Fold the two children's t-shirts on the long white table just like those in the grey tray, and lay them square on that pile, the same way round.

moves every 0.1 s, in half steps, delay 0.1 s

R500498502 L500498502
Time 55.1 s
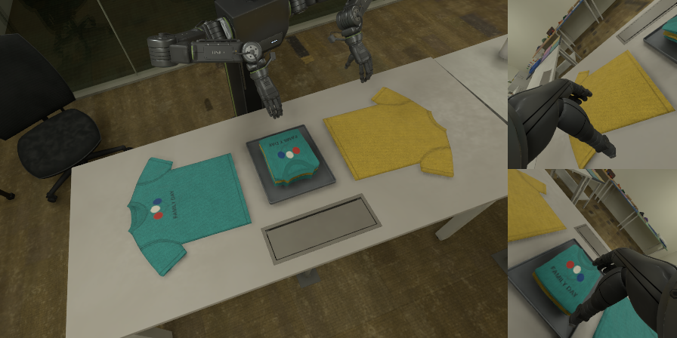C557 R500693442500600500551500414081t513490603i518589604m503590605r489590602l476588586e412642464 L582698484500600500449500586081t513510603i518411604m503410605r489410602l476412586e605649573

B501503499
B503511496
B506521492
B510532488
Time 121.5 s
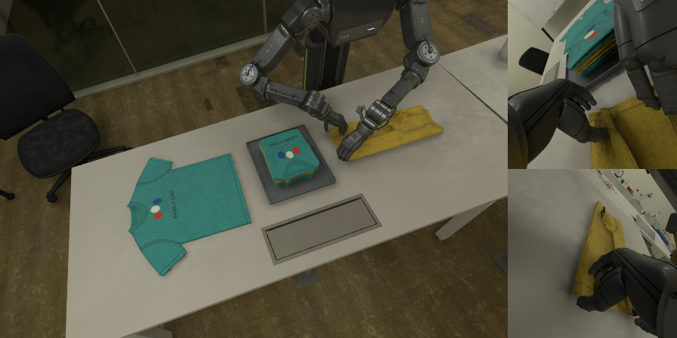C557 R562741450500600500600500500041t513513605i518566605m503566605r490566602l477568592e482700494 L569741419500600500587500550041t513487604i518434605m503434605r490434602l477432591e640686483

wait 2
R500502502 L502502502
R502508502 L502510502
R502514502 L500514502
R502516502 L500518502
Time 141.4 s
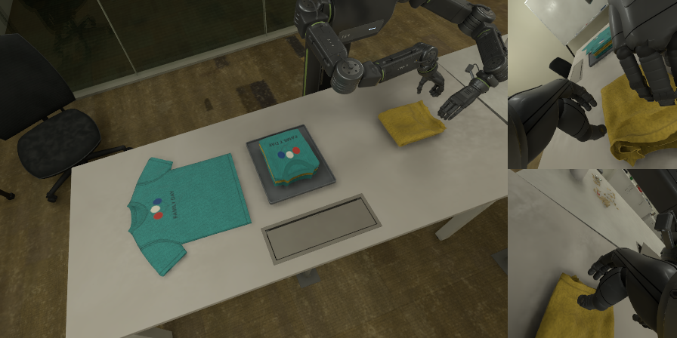C557 R653720474491600496600509501037t513515605i518564606m504564605r490565602l477567592e562673451 L662720444480598495586519548035t513484604i518437605m503436605r489435602l477434592e704682528

R413506473505496493500 L408504476502504486500e473500444
R407510472505496493500 L404506476502504484500
R407512472505496493500 L402510475502504484500
R409516472505496493500e396504497 L404512476502504484500
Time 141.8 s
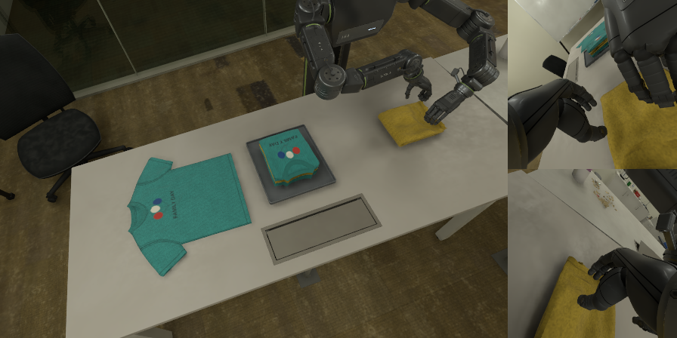C557 R640721469495600498600505503037t513515605i518564606m504564605r490565602l477567592e547675448 L648721440488599496588513546037t513485604i518436605m503436605r489435602l477434592e700682520

R416524475 L412520477502502486500
R424534480502498496500 L420530480502502488500
R435544486 L434542483501500492500
R447550487500500498500 L445550487501500494500
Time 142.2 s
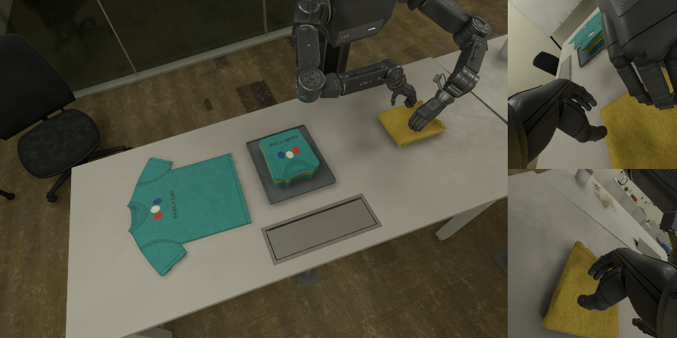C557 R627725465499600500600501505037t513515605i518564606m504564605r490565602l477567592e531676448 L634724436496600498589505545037t513485604i518436605m503436605r489435602l477434592e693683510

R459548491 L457548490501500496500
R467544494 L467544494501500496500
R474536497 L474534497501500496500
R480528499 L480528497
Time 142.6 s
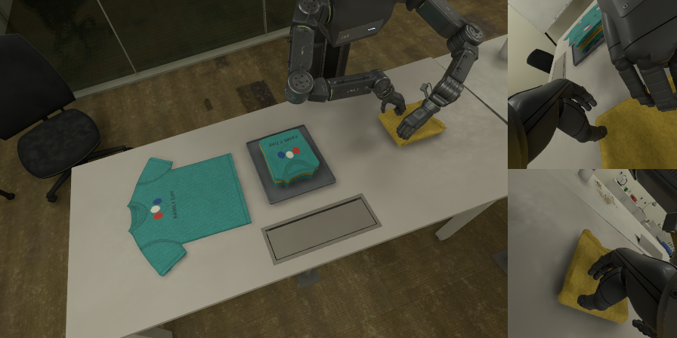C557 R619732463500600500600500505037t513515605i518564606m504564605r490565602l477567592e522680450 L626732434499600499589501545037t513485604i518436605m503436605r489435602l477434592e687687506

R488518498
L494508499
hold
hold
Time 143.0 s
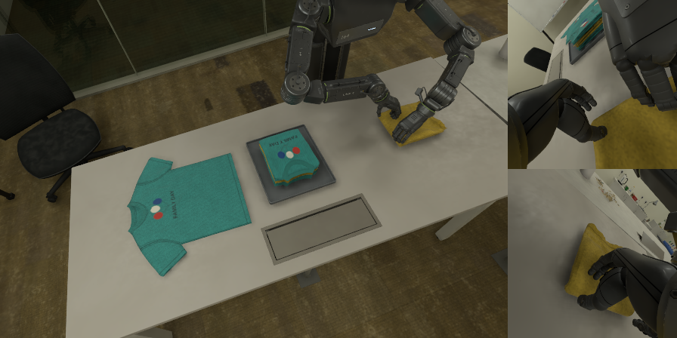C557 R616736462500600500600500505037t513515605i518564606m504564605r490565602l477567592e520681451 L624736433500600500589500545037t513485604i518436605m503436605r489435602l477434592e685688504

R500498502500500498500
hold
hold
hold
hold
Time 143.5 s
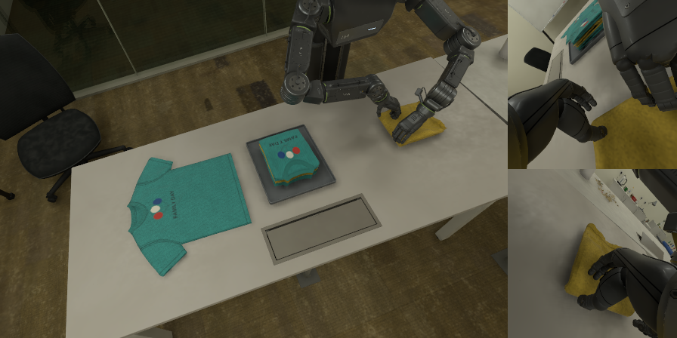C557 R617736462501600500600499505037t513515605i518564606m504564605r490565602l477567592e520681451 L624736433500600499589500545037t513485604i518436605m503436605r489435602l477434592e685688504

hold
R502500502 L502498502
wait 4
R498502502 L500504502
R498510502499500494500 L500514502502500498500
R496520501499500490500 L498522502502500496500
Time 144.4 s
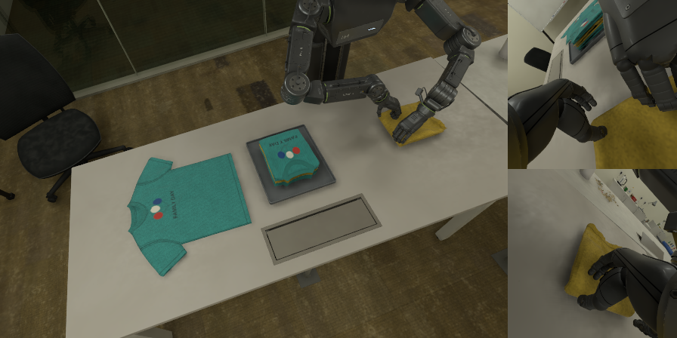C557 R617736462501600500600499505037t513515605i518564606m504564605r490565602l477567592e520681451 L624736433500600499589500545037t513485604i518436605m503436605r489435602l477434592e685688505

R496526501500500488500 L498528502503500494500
R494528501502500488500 L498528502503500492500
R494520501502500488500 L498530502
R496512501501500490500 L498524502503500494500
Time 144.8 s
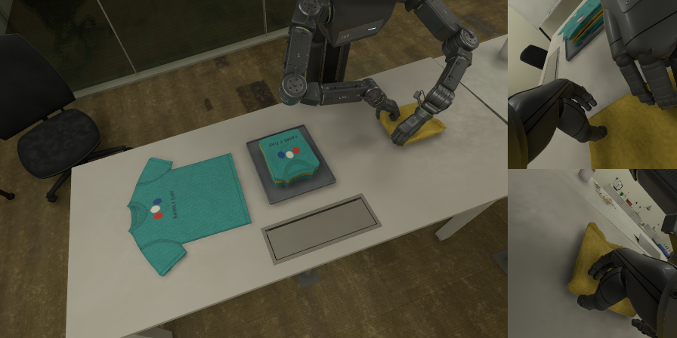C557 R616740462507600500600493505037t513515605i518564606m504564605r490565602l477567592e518684453 L624740433502600501589497545037t513485604i518436605m503436605r489435602l477434592e684690504

R496510501 L498516502
R498510500 L498512502
R498506502 L498510502
hold
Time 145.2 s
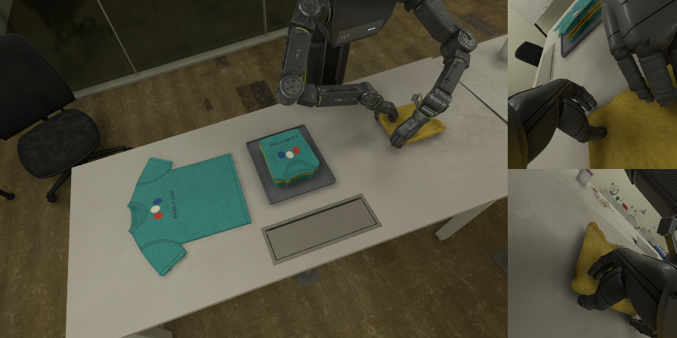C557 R616742462511599501599489505037t513515605i518565606m504564605r490565602l477567592e516686454 L624743433505600502589494545037t512486604i518436605m503436605r489435602l477434592e682690503

R500500502i500499500
R500502500 L500504502
R500504500
hold
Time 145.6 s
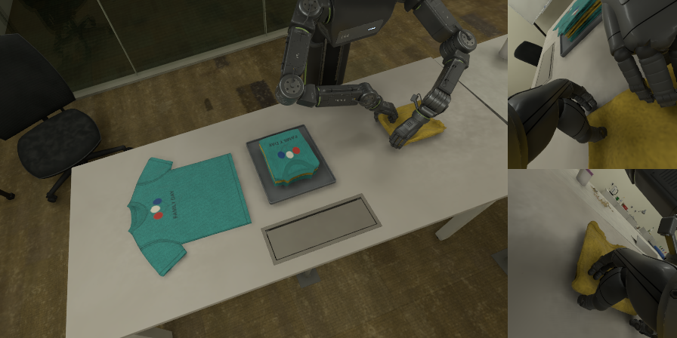C557 R616743462511599501599489505037t513515605i518564606m504564605r490565602l477567592e516686454 L624744433505600502589494545038t512486604i518436605m503436605r489435602l477434592e682690503

R500502502 Lt501498501
hold
R500502502m499499500
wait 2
R500502500 L500504502
R500504500498500498500
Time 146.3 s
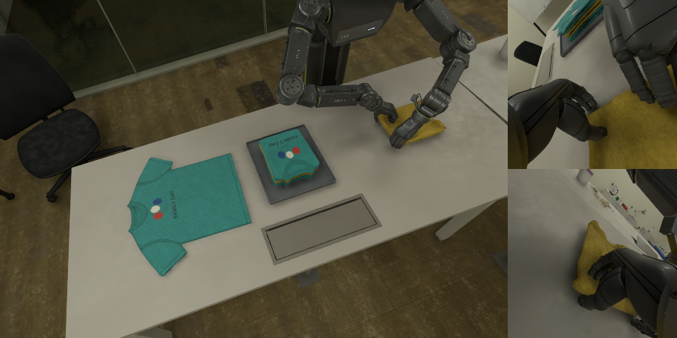C557 R616743462511599501599489505037t513515605i518564606m503564605r490565602l477567592e516686455 L624744433506600502589494545037t512486605i518436605m503436605r489435602l477434592e682690503

R500506500499500496500 Lt502498499
R498506502499500494500i500499499
R498504502501500494500m500500499
R500504502501500494500
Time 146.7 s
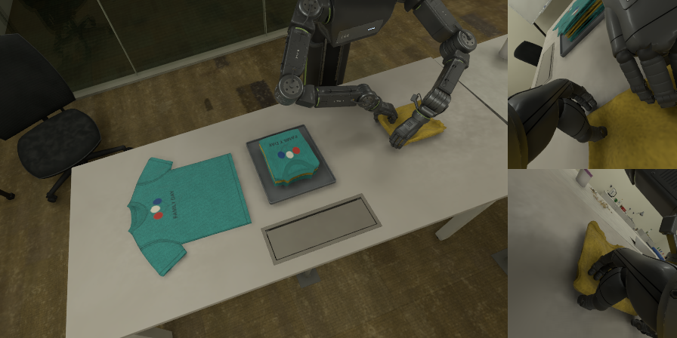C557 R616744462514599500599486505037t513515605i518564605m503564605r490565602l477567592e515687455 L624744433506600502589494545037t512486604i518436605m503436605r489435602l477434592e682690503

R500504500m501500500 Lt502497500
hold
R500504500500500498500
R500506502i500500501
hold
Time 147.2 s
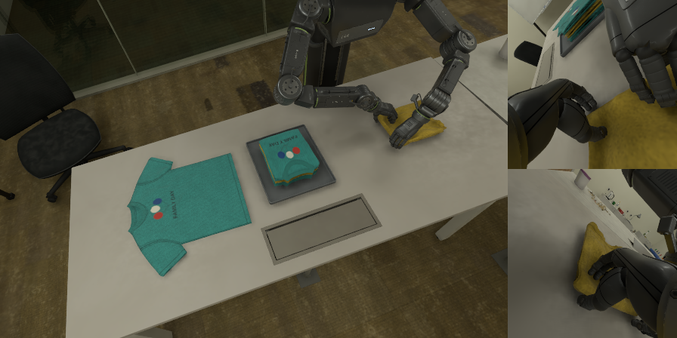C557 R616744462516599501599484505037t513514605i518564605m504564605r490565602l477567592e514687456 L624744433506600502589494545037t513486604i518436605m503436605r489435602l477434592e682690503

R500504502
Rr500499499 Lt502497501
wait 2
Rm500501501
Ri501500500r500501501
hold
Rm499500501
Lt501497499
hold
Rm500501500
Rt500504500i500496500m500496500r500496500l500497500 Lt501495500i500503500m500503500r500503500l500503500
R502504500t500505500i499495500m500494500r500495500l500496500 L503504504t500495500i500504500m500505500r500505500l500504500
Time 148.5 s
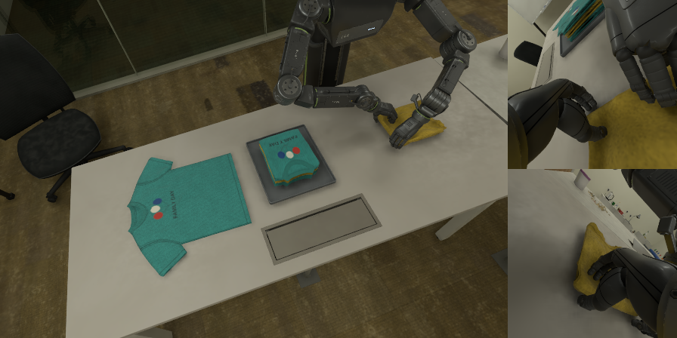C557 R616744462517599501598483505037t513514605i518564605m503564606r490565602l477567592e514687456 L624744433506600502589494545037t513486604i518436605m503436605r489435602l477434592e682690503

R506504501t500505500i499495500r500494500l500496500 L505504505i500504500r500505500l500504500
R508502501t500505500i500494500m500494500r500494500l500496500 L507504505t500495500i500504500m500505500r500505500l500504500
R508502501t500505500i500494500m500494500r500494500l500495500 L507504505t500495500i500504500m500505500r500505500l500505500
R510504501t500505500i500494500m500494500r500494500l500495500 L507504505i500504500m500505500r500505500l500505500
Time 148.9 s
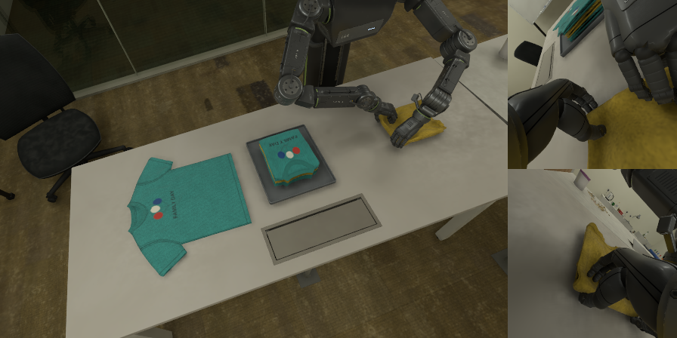C557 R617744462517599501598483506028t513519605i517559606m503559606r490559602l477562592e514688456 L625744433506600502589494545029t512483604i518441605m504441605r489441602l477438592e682690503

R510504501t500505500i500493500m500493500r500494500l500495500 L509504507t500496500i500504500m500505500r500505500l500505500
R510504501t500505499i500493499m500493499r500494500l500495500 L509504507t500496500i500504500m500505500r500505500l500505500
R510502501t500506499i500493499m500493499r500494500l500494500 L509504507t500496500i500504500m500505500r500505500l500505500
R510504501t501507499i500493499m500494499r500494499l500494500 L509504505t501496500i500505500m500506500r500505500l500505500
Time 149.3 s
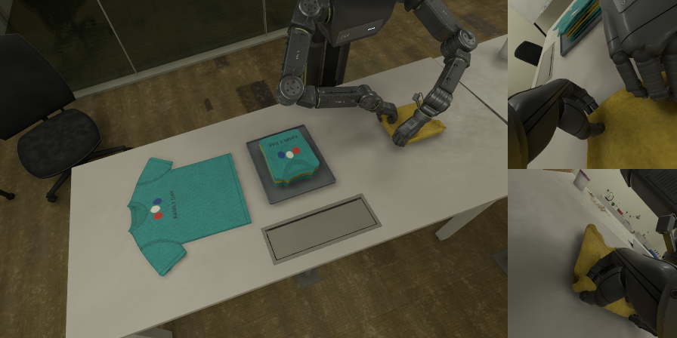C557 R618743462517599501598483506019t512522605i518553606m503553606r490552603l477556592e516688455 L626744434505600502589494545020t512478604i518445605m504446606r489447602l477445592e683690504

R510502501t501504500m500494500r500494499l500494500 L509504505t501496500i500505500m500506499r500505500l500505500
R510502501t501501500i500494500m500495500r500494500l500494500 L509506505t501495500i500506500m500506499r500506500l500506500
R510504501i500494500m500494500r500495500l500494500 L509506505i500506500m500507499r500506500l500506500
R508504501i500493499m500494499r500494500l501494500 L509504505t501495500i500507499r500506500l500506500
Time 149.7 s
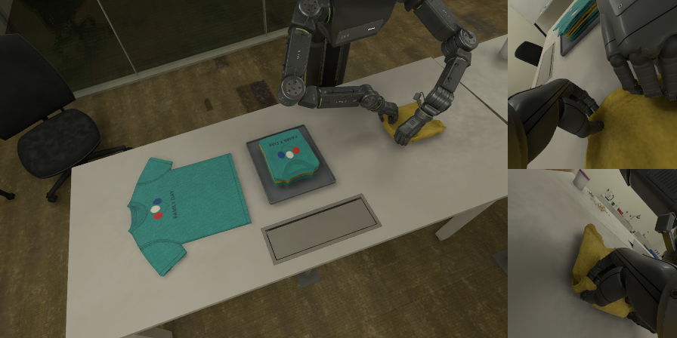C557 R620743462517599501598483505013t511522605i518548606m503548606r489545602l476548592e517688455 L627743435505600502589494545013t512475605i518449606m503451606r489453603l477451592e684690505

Ri500493498m500494499r500495499l501494500 Li500509499m500507499r500507499l500506500
R502502500i500494498m501494499 Lt501499500i500509499m500507499l501505500
Rm501494500 L502506502i500509498m500507499
R500504502m501500500 Lt501494499i499506498m500503498
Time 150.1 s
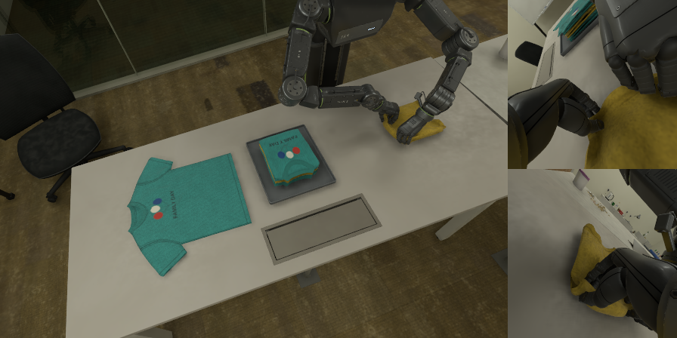C557 R621743462517599501598483505012t511518606i518542605m503543605r489540602l477541592e518689455 L628743435505600502589494545009t512476605i518453607m503455607r489460602l476458592e685690505

Lt502478493i498511495m501505496
Rt502517497i499497499m500496498l500499500 Lt504465485i497518492m501509494
Rt504530490i498490495m500492496 Lt506458479i498521489m501511494
Rt506541481i498483491m501488494
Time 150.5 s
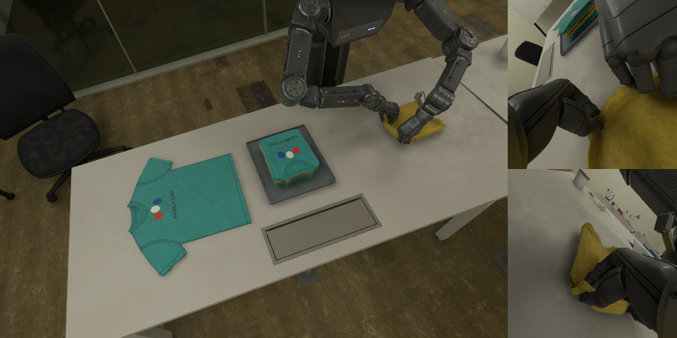C557 R621743462517599501598483505010t511520605i518541605m504543606r489539602l477540592e518689455 L628743435505600502589494545004t511475605i518458605m504458605r489461602l477460592e685690505

Rt506538480i499482490m501488494
Lm501512494
Rt506537481i499481490 Lt507461479i497523488
Rm501488494
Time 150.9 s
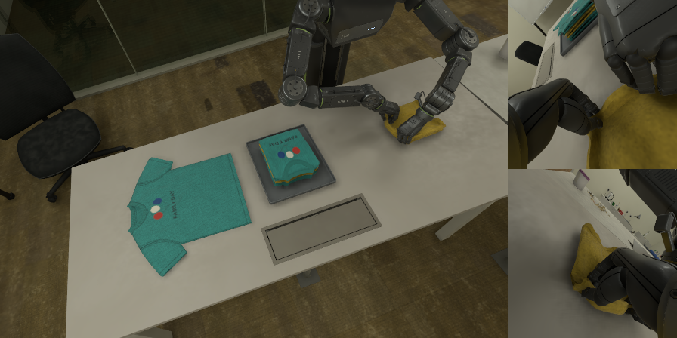C557 R621743463517599501598483506003t512526604i517541605m503541605r489539602l477540592e518689455 L628743435505600502589494545003t511472605i518457606m503457606r489460602l477460592e685690506

Ri498480490m501487494 Li497523488m500513493
Rt506538480
hold
Rt506539480i497480489m502487493
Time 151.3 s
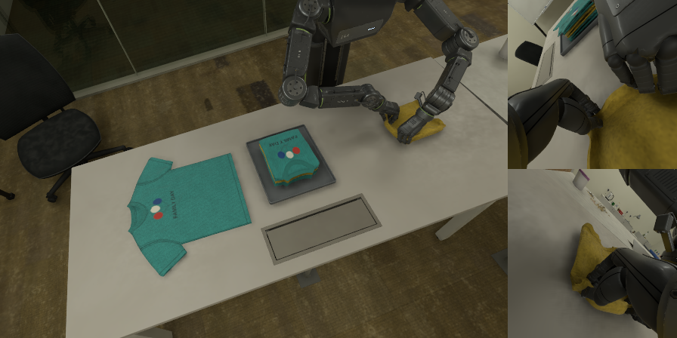C557 R621743463517599501598483505002t512526605i518540605m503541606r489539602l477540592e518689455 L628743435505600502589494545003t512472605i518457606m504457606r489460602l477460592e685690506

hold
Rt506540479
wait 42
R500502500500500502500 L502498502
R500496500499500504500 L504492502498500502500
R500488502501502506500 L506484501
R502480502501502508500 L506474501498500504500
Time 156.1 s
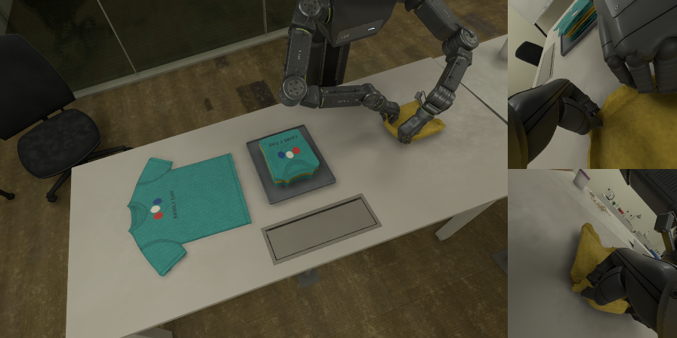C557 R621742462516599501599484506002t512526605i518540605m503540606r489539602l477540592e519688455 L628743435505600502589495545003t512472605i518457606m503457606r489460602l477460592e685690506

R505470505501502510500 L508462501498500504500
R507460505498500512500 L510452503497500506500
R511448507498500516500 L514440504497500506500
R515440508500500518500 L520432505497500506500
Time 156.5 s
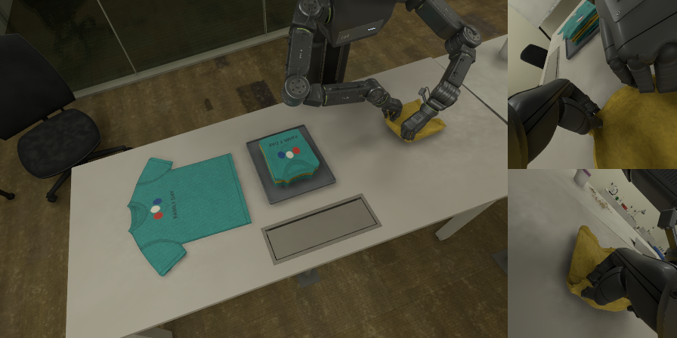C557 R622738463510600501599490505002t512526605i518540605m503540606r489539602l477540592e520686453 L629737435502600501589498545002t512472605i518457606m503457606r489460602l477460592e687689507

R521430509500500518500 L526424505497500508500
R525424509500500518500 L528420506499500508500
R531420510498500514500i497480489 L533420508499500508500
R535418511498500512500 L537418511499500508500
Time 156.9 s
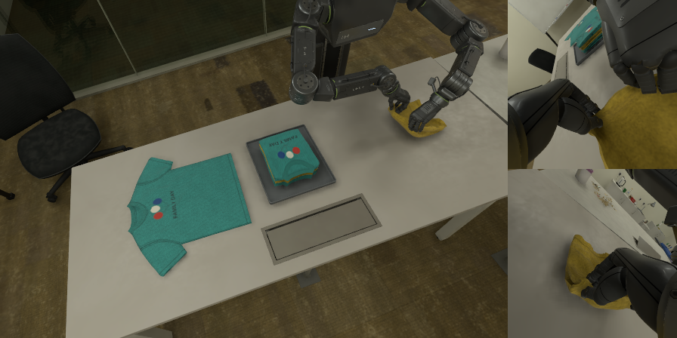C557 R625727464500600500600500505002t512526605i518540605m503540606r489539602l477540592e527680449 L633725436498600499589502545002t512472605i518457606m503457606r489460602l477460592e691685509

R541420513497500510500 L541422511497500508500
R543424514499500508500e562450486 L541428513
R543430514499500506500 L541436513499500506500
R539438513499500506500 L537444513499500506500e522474517
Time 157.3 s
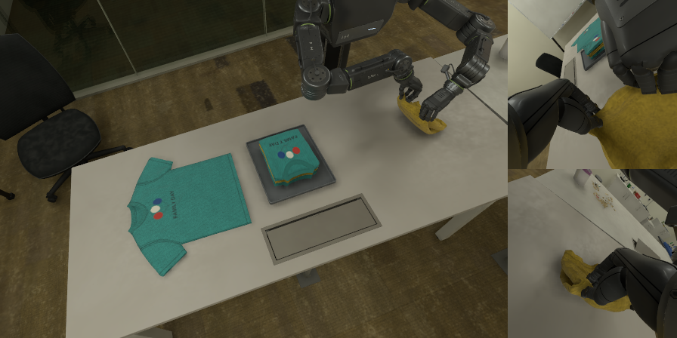C557 R631714465495600499600505505002t512526605i518540605m503540606r489539602l477540592e537672446 L640713437495600498589506545002t512472605i518457606m503457606r489460602l477460592e696680512

R533448510 L531456510
R527458510498500504500 L525464509
R521468509 L519472507500500502500
R515476506 L513480506500500502500
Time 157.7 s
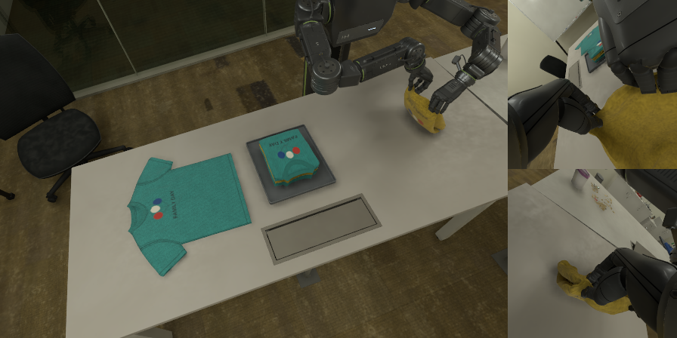C557 R637706467492600498600508505002t512526605i518540605m503540606r489539602l477540592e545666446 L645705439492600498589508545002t512472605i518457606m503457606r489460602l477460592e699677515

R509484505 L507488505
R504492502
hold
hold
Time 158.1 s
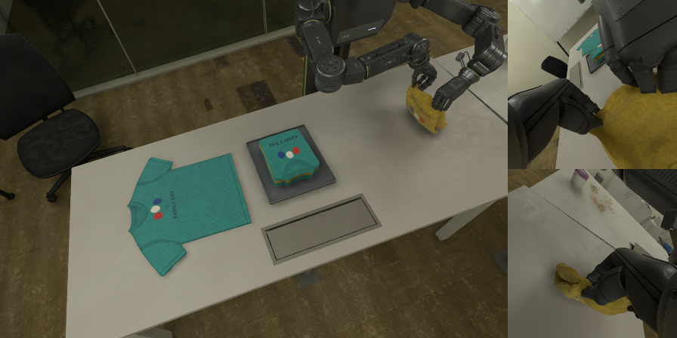C557 R639704467492600498600509505002t512526605i518540605m503540606r489539602l477540592e548664446 L646704439491600498589509545002t512472605i518457606m503457606r489460602l477460592e700676516

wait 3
R496500501 L496498499
hold
hold
L498500502
hold
hold
R498498502 L498498502
hold
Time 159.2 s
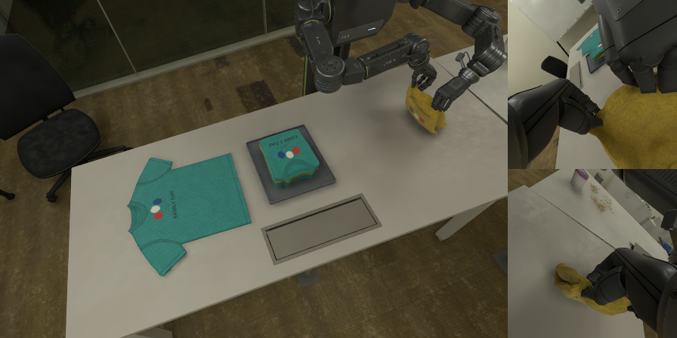C557 R638704467492600498600509505002t512526605i518540605m503540606r489539602l477540592e547664446 L646704439491600498589509545002t512472605i518457606m503457606r489460602l477460592e700676516

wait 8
R498494502 L498494502
R498484502e502484500 L498484502e498484498
R498468502e502468500 L498468502e498468498
R498452502e502452500 L498452502e498452498
R498438504e502442500 L498438502e499444496
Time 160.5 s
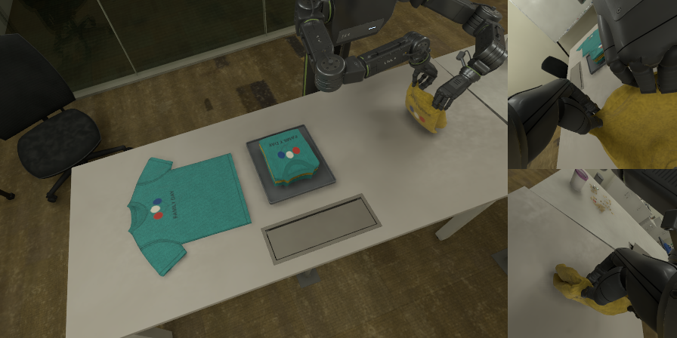C557 R639702467492600498600509505002t512526605i518540605m503540606r489539602l477540592e547662446 L646702439491600498589509545002t512472605i518457606m503457606r489460602l477460592e700674516

R498430504e502438500 L498430502e499440496
R498430502e502438500 L498430502e499438496
R498436502e500440500 L498436502e499440496
R498442502e500444500 L498442502e498444498
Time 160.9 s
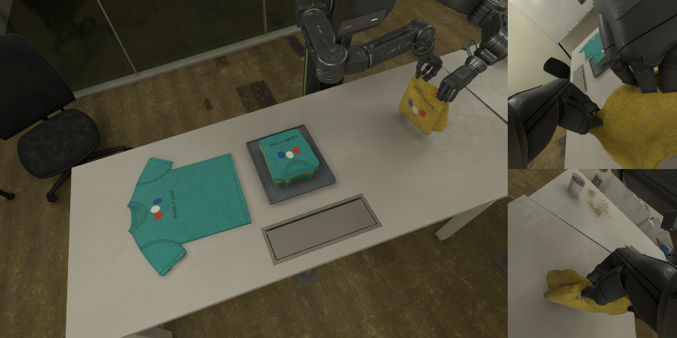C557 R639691467492600498600509505002t512526605i518540605m503540606r489539602l477540592e548652445 L646691439491600498589509545002t512472605i518457606m503457606r489460602l477460592e700664515

R498442502e500444500 L498442502e498444498
R498442502e500444500 L498440502e498444498
R498442502e500444500 L498442502e498444498
R496444501e500446500 L498442502e498444498
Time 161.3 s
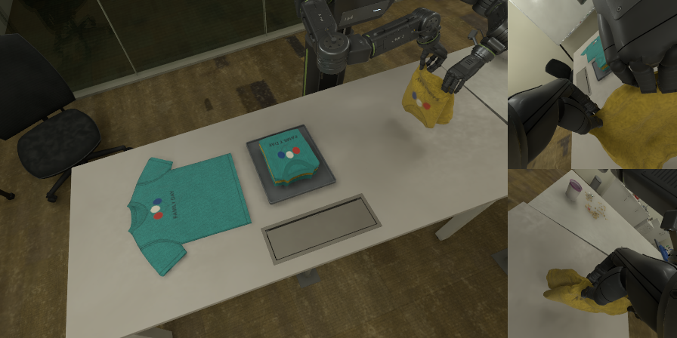C557 R639682467492600498600508505002t512526605i518540605m503540606r489539602l477540592e548643445 L646682439491600498589509545002t512472605i518457606m503457606r489460602l477460592e700655515

R496446501e500446500 L498446502e498446498
R496454501e500452500 L498454502e498450498
R498468502e500464500 L498468502e496462498
hold
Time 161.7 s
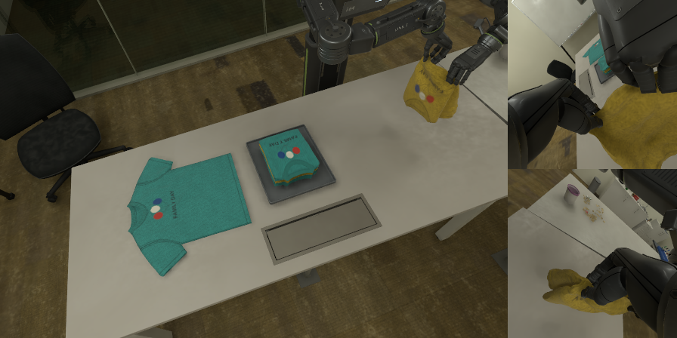C557 R638673467492600498600509505002t512526605i518540605m503540606r489539602l477540592e547634445 L646673439491600498589509545002t512472605i518457606m503457606r489460602l477460592e700646515

hold
hold
hold
hold
